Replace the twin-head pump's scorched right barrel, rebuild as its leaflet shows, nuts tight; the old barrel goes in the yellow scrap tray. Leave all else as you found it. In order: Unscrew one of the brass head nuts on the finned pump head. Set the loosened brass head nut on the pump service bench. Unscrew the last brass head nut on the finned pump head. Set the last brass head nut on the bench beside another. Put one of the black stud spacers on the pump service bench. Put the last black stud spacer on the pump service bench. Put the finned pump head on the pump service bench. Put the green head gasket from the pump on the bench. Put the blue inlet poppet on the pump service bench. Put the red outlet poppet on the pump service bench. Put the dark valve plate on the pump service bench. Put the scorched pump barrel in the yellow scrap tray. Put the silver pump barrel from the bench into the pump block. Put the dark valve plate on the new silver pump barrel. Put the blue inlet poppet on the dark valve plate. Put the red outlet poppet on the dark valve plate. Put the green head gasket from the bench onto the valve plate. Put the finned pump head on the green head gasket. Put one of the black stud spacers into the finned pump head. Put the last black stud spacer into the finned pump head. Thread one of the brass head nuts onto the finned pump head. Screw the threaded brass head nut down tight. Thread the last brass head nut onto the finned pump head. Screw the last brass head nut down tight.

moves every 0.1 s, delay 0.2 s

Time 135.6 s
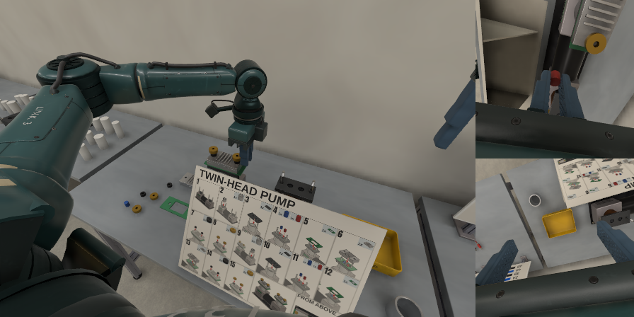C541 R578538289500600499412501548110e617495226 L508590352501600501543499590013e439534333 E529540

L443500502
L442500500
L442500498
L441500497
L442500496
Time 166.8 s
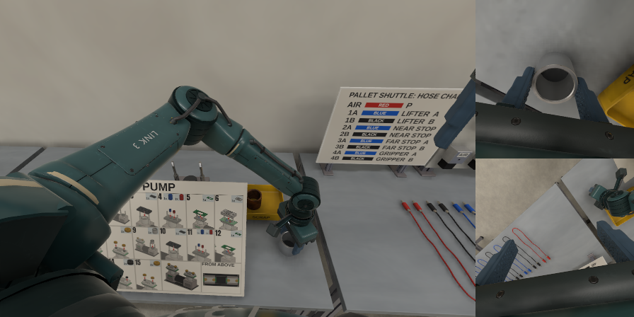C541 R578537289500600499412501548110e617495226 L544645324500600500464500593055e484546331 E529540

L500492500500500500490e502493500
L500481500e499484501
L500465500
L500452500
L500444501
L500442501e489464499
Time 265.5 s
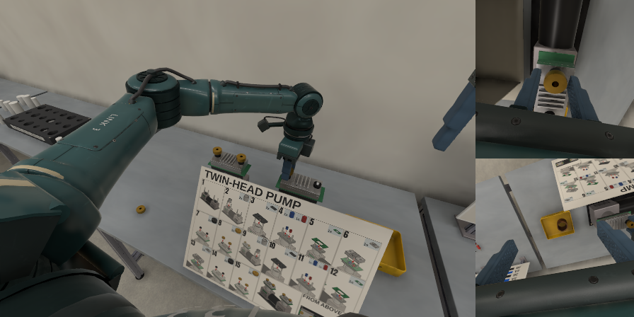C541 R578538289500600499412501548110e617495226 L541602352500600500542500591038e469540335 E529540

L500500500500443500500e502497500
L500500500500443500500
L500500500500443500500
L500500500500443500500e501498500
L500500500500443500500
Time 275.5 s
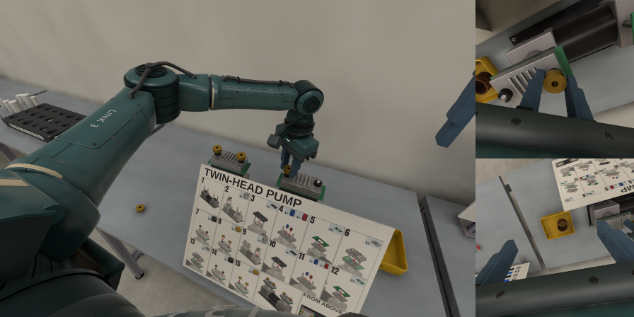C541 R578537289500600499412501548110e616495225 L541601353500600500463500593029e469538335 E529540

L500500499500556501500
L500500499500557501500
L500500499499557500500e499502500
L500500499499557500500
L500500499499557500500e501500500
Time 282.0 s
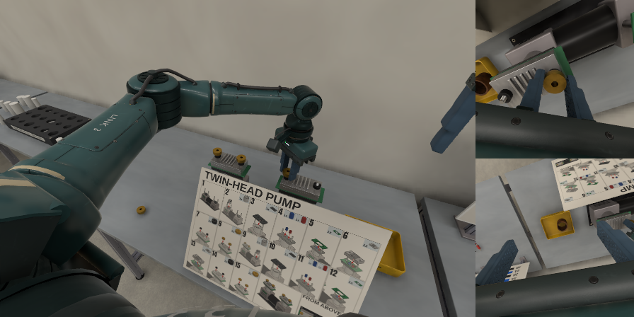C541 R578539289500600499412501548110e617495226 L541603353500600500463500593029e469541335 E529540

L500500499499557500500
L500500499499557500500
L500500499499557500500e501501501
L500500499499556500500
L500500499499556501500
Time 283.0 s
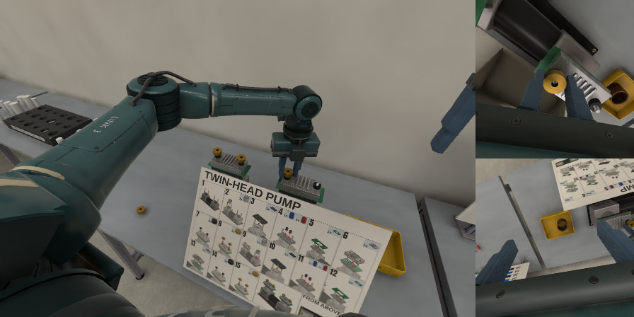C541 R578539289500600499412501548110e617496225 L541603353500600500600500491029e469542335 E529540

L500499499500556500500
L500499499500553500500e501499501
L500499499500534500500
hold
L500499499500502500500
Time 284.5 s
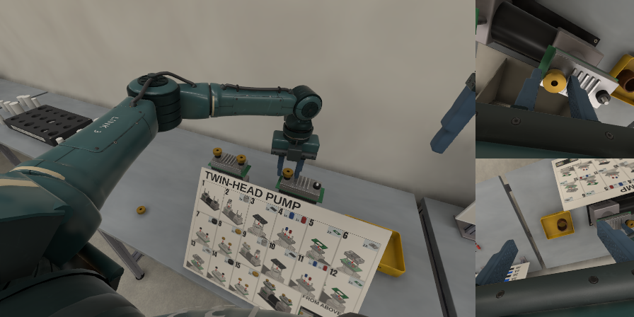C541 R578539289500600499412501548110e617496226 L541604353500600500599500490037e469542335 E529540

L500500500501444500500
L500499500500444500500e500498501
L500500500500444500500
Re499500500 L500500500500444500500e500497500
L500501500500445500500
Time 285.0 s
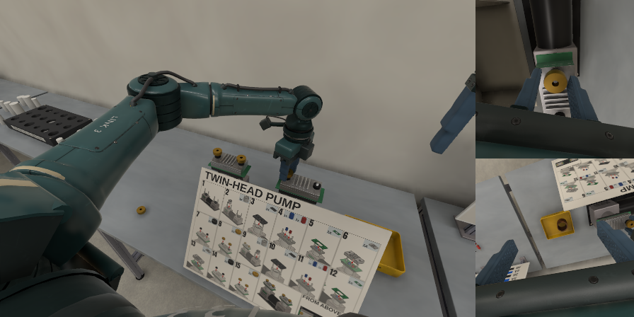C541 R578539289500600499412501548110e617496226 L541604353500600500561500579037e469542335 E529540

L500500500500444500500
L500499500501444500500e501498500
L500500500501444500500
L500500500500444500500
L500500500500444500500e501499500
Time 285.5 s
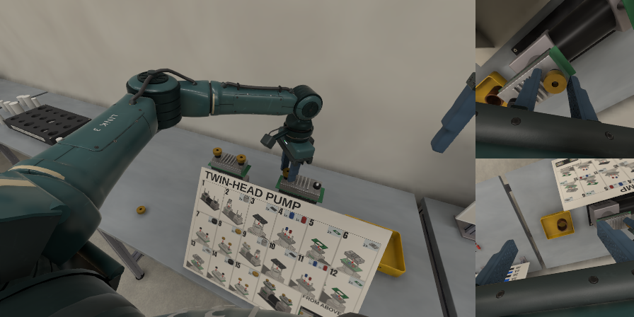C541 R578539289500600499412501548110e617495225 L541603353500600500466500594037e469541335 E529540

L500500501500444500500
Re500499500 L500500500500444500500e500496500
L500501500500444500500
L501499500501444500500
Re499500500 L500500500501444500500e500498500
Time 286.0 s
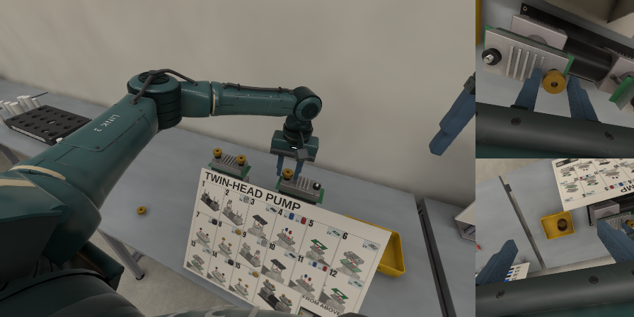C541 R578540289500600499412501548110e617495225 L541604353500600500402500521037e469541335 E529540

L500500500500444500500
L500500500500444500500
L500500499500444500500e501498500
L500500500501445500500
L500500500501448500500
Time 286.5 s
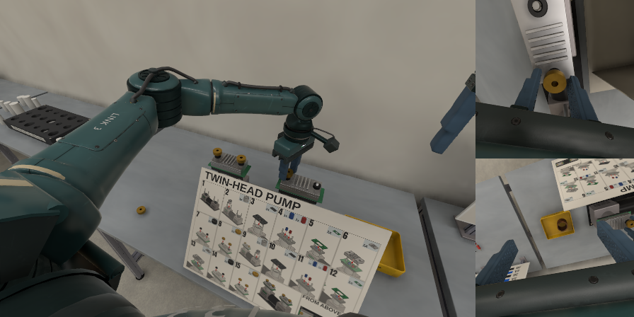C541 R578539289500600499412501548110e617495225 L541604353500600500430500429037e470540335 E529540

L500500500500467500500
L500500500500487500500
hold
hold
L500500500500522500463e500498500
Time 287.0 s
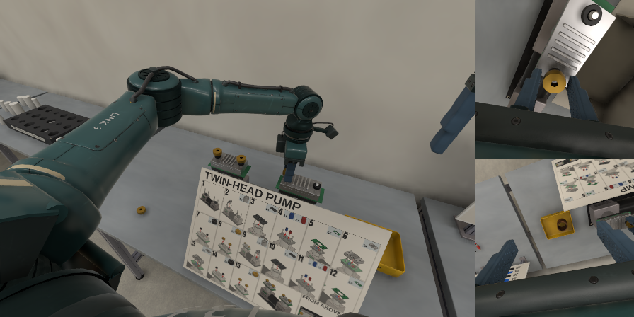C541 R578539289500600499412501548110e617495225 L541604353500600500483500402037e470539335 E529540

Re501503501 L500500500500545500500
L500501500500555500500e500500500
L499501500499555500500
L500501500499556500500
L500501500499556500500e501500500
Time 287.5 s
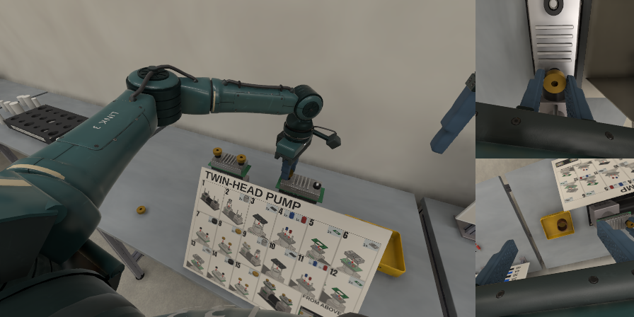C541 R578539289500600499412501548110e617496226 L541603353500600501430500429029e470539335 E529540

L500501500499556500500
L500501500500556501500
L500501500500556501500
L500501500499556501500
L500501500499556501500e500499499
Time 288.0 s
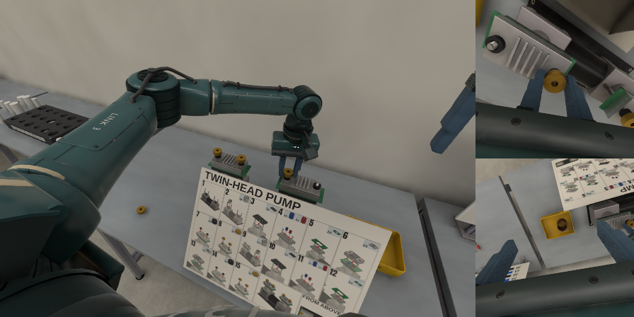C541 R578539289500600499412501548110e617496226 L541603353500600500402500522028e469540335 E529540

L500501500500556500500
L500501500500555500500
L500501500500555500500
L500501500500556500500e502501500
L500501499500556500500
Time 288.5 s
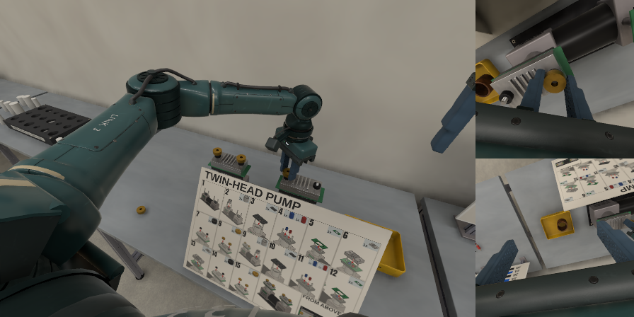C541 R578539289500600499412501548110e617496226 L541603353500600500466500594028e469541335 E529540

L500501499500556500500
L500501499499557500500e501501501
L500501499499557501500
L500501499500557500500
Re499500500 L500501499500558500500e500500500
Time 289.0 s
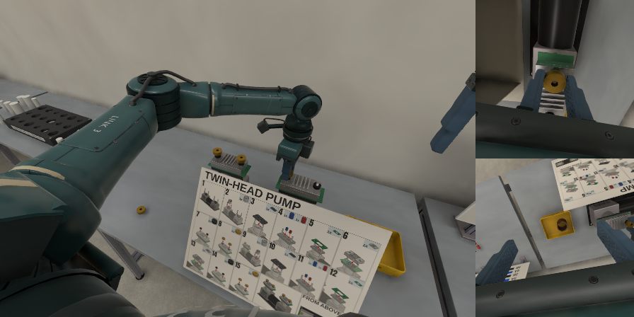C541 R578539289500600499412501548110e617496226 L541604353500600500561500580029e469542335 E529540

L500501500500554500500
L500501500500535500500
L500501500500515500500
hold
hold
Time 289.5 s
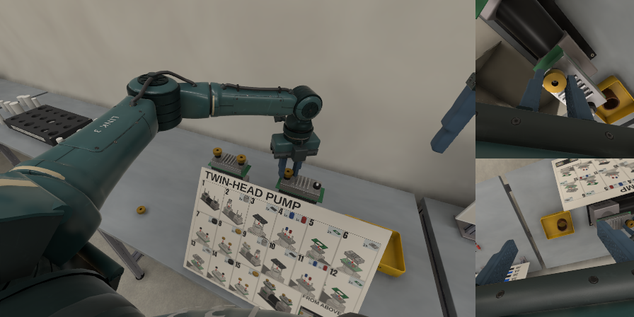C541 R578539289500600499412501548110e617495226 L541604353500600500599500512029e469542335 E529540

L500500500499523500500
L500500500499545500500
L500500500500556500500e501499501
L500500500500553500500
L500500500500536500500
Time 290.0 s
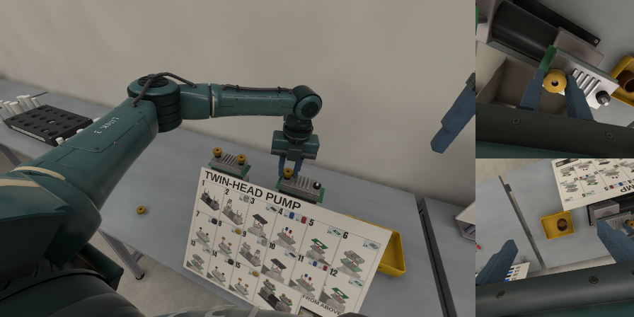C541 R578539289500600499412501548110e617495225 L541604353500600499596500472030e469542335 E529540

hold
hold
hold
L500500500500501500514
hold
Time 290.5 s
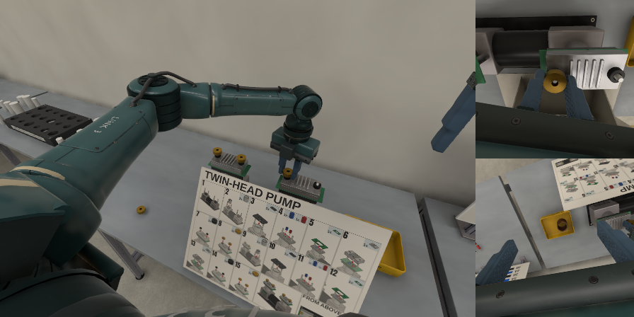C541 R578539289500600499412501548110e617495225 L541603353500600500577500437028e469542335 E529540

hold
hold
L499496500
L497489500500499500500
L488485499500495500505
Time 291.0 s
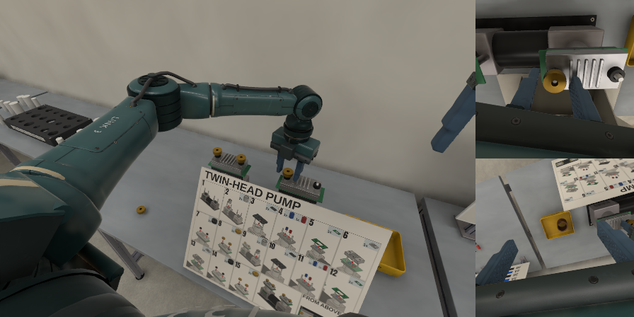C541 R578539289500600499412501548110e617495225 L541603353500600500577500436042e469542335 E529540

L475487498500489500500
L460492497500483500500e461493502
L449497496500478500500e448494499
L443500495500475500500e443495495
L442500494500475500500
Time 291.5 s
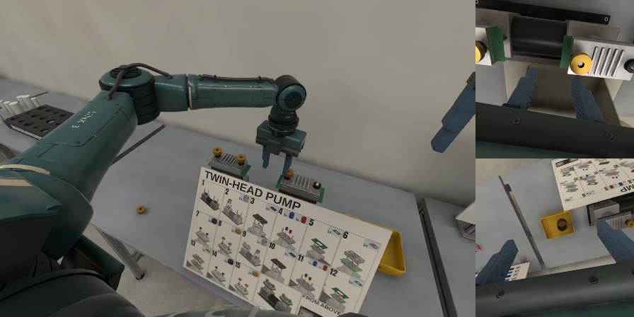C541 R578539289500600499412501548110e617495225 L529598352500600500587500451047e459539336 E529540

L442500495499475501500
L442500496499475501500
L442500497499474501500
L441500499500474500500
L442500500500475500500
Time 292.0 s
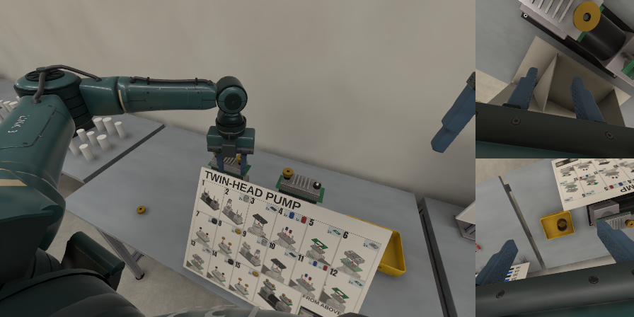C541 R578539289500600499412501548110e617495225 L499598349500600500600500495047e429538330 E529540

L441500502500475501500
L442500503499475501500
L443500504499475501500
L443500506500475501500
L442500508500475501500
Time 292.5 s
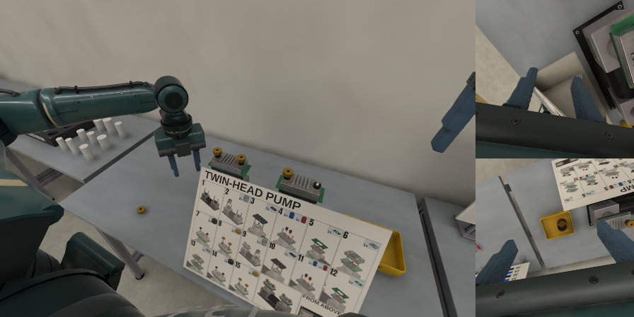C541 R578539289500600499412501548110e617495225 L468598350500600500592500540047e405540315 E529540

L442502509500475500500
L444505509500476500500
L446513509500477501500
L450523508500478501500
L458535506500482501500
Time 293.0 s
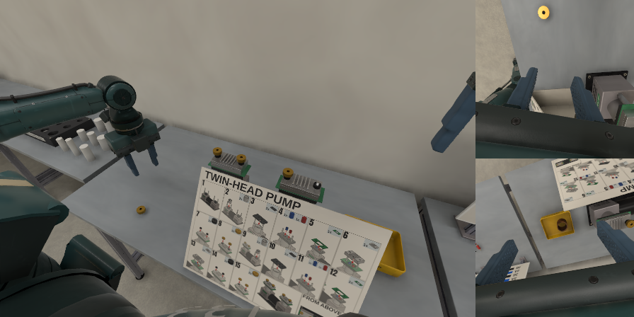C541 R578539289500600499412501548110e617495225 L438599354501600500565500576047e391542298 E529540

L468545504500486500500
L480552503501492500500
L490556501501496501500
L496557500
L499555499
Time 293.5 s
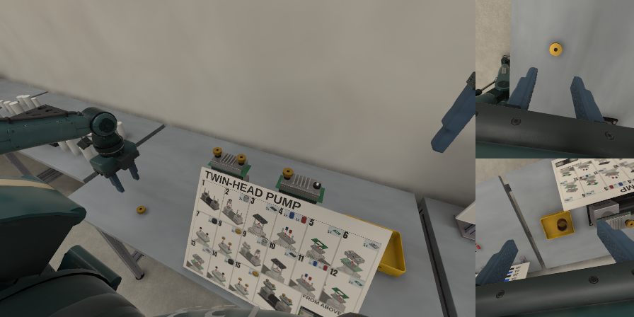C541 R578539289500600499412501548110e617495225 L421621357500600500543500590047e389542293 E529540

L500547499
L500534500
L500519500
hold
L501501500
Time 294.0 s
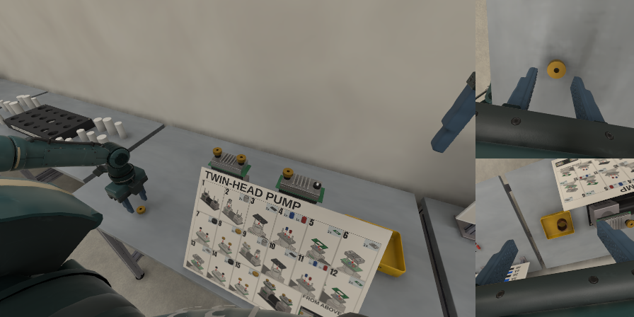C541 R578539289500600499412501548110e617495225 L420645357500600500543500590047e394546302 E529540

hold
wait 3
L501500500
hold
hold
hold
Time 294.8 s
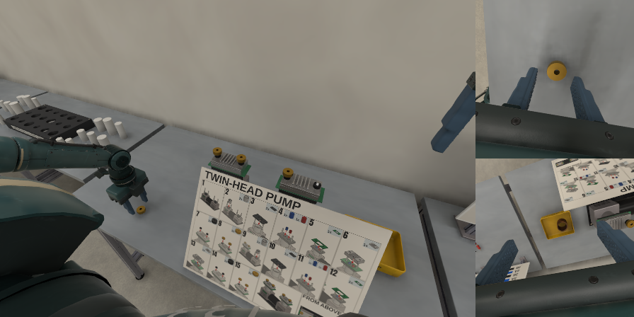C541 R578539289500600499412501548110e617495225 L421646356500600500543500590047e395546303 E529540

L500507502
L499515503
L499519502
L500517500
L500510500
hold
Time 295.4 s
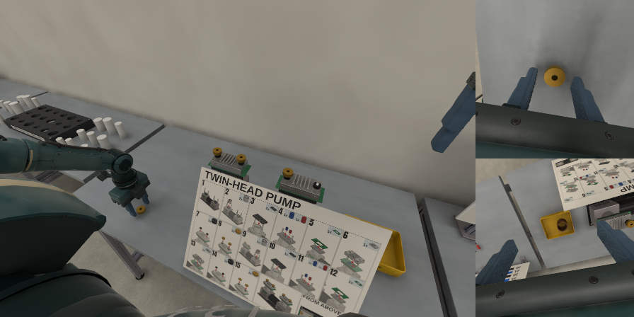C541 R578539289500600499412501548110e617495225 L421650357500600500543500590047e397548305 E529540

hold
L500500500
L500500500500500500460
L500500500500500500460
L500500500500500500460
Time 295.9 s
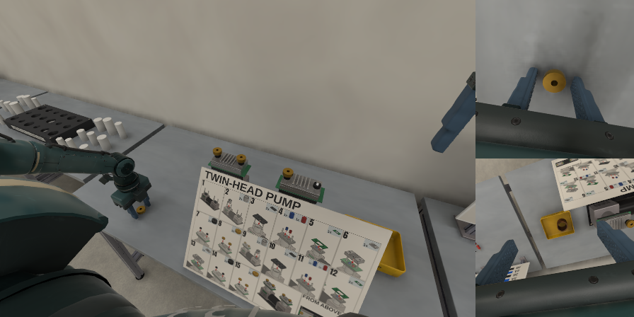C541 R578539289500600499412501548110e617495225 L421653357500600500543500590046e398549306 E529540

hold
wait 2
L500499500
L500492500500499500500
L500482500500497500500
L500467501500492500500
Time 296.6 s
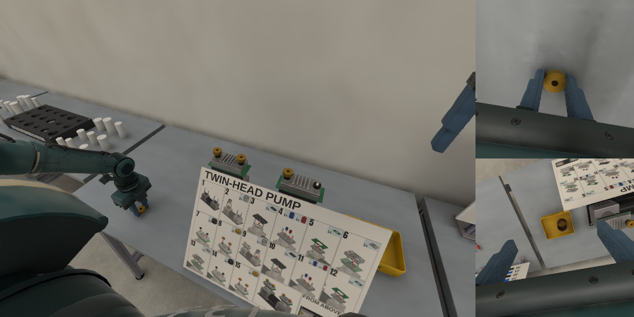C541 R578539289500600499412501548110e617495225 L421653357500600500543500590029e398549306 E529540

L501454501500488499500
L501446501500485500500
L500442500500484500500
L500442500499484500500
L501443500499484500500
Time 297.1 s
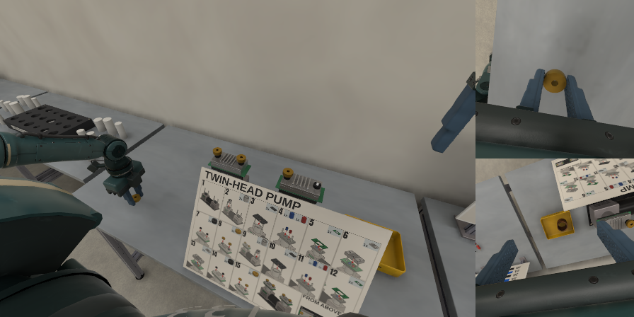C541 R578539289500600499412501548110e617495225 L421635358500600501528499596029e392544299 E529540

L506443501499482500500
L511444500500478500500
L522449499500473500500
L532455497500470500500
L544466496499467500500
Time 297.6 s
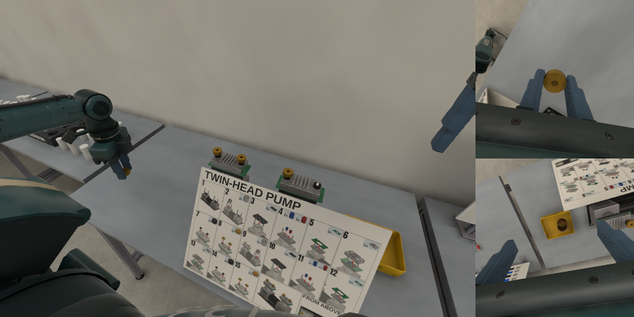C541 R578539289500600499412501548110e617495225 L423604357500600500496500600029e388541292 E529540

L551477495499464500500
L555488495500464500500
L557495495500465500500
Re500500500 L558499494500466500500e525498532
L557500494500467500500
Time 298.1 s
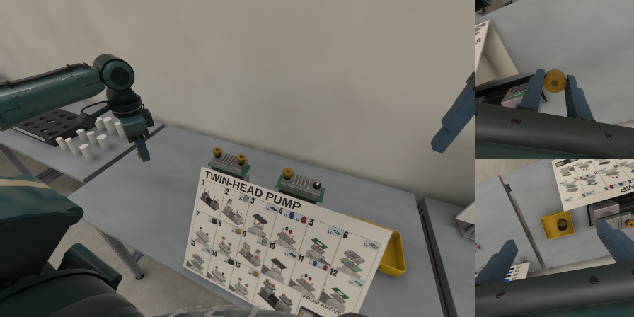C541 R578539289500600499412501548110e617495225 L445588355499600500440500580029e394541301 E529540

L557499495501467499500
L558500494500466499500
L558500494500466499500
L557500494500466500500
L557500494500466500500e544496525
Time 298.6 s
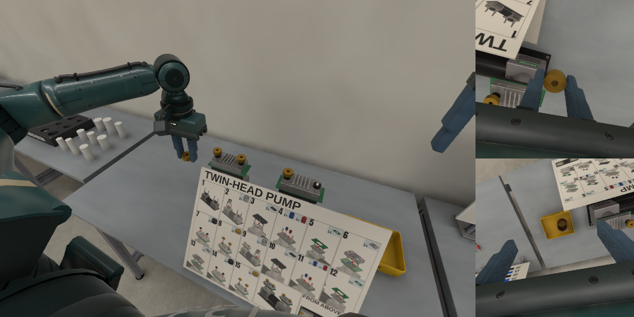C541 R578539289501600499412501548110e617495226 L475588352500600500405500532029e409541318 E529540

L558500494500466500500
L558500494501466500500
L557500494501467500500
L557500494501466499500
L557500494501466499500
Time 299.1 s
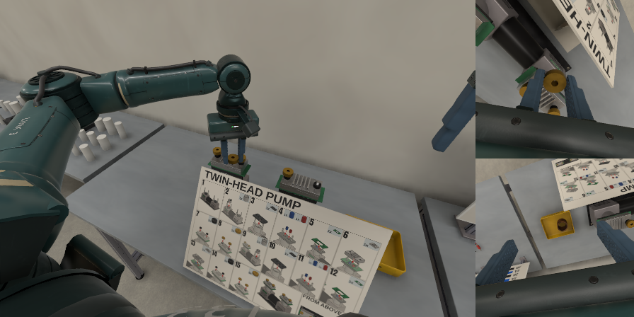C541 R578539289500600499412501548110e617495225 L505588349499600500404499472029e433539332 E529540

L557500494501467500500
L557500495500467500500e554496500
Re500499500 L557500495501466499500e555495496
L556499495501467499500e553496492
L551499495501470499500
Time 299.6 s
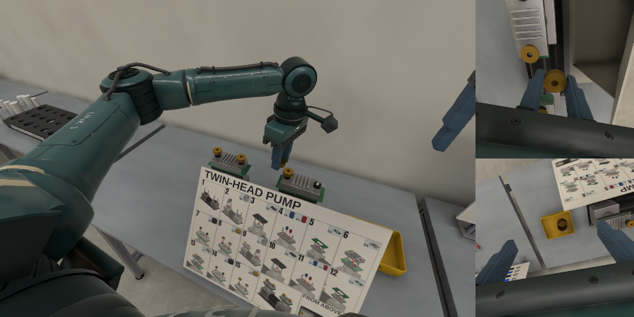C541 R578538289501600499412501548110e616495225 L535587346499600499437499422029e462538335 E529540

L543502496501474500500
L528505498501483499500
L514509499500492499500
L504508501500497499500
hold
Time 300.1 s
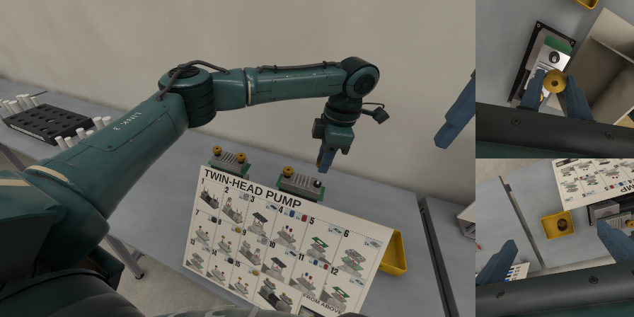C541 R578537289500600499412501548110e616495225 L559588343500600500481500402029e486537330 E529540

hold
hold
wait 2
L500508500
L500517500
L499523500
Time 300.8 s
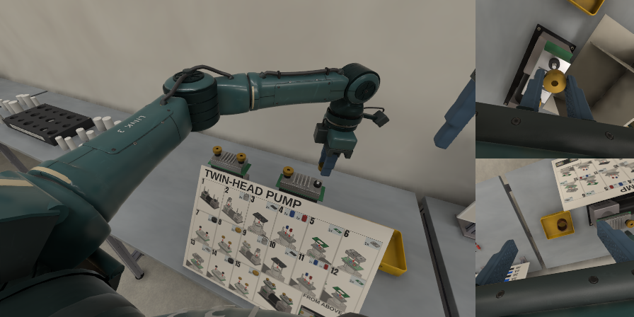C541 R578537289500600499412501548110e616495225 L560590344500600500484500401029e487539330 E529540

L499522500
L499517500
L500512500
L500506500
hold
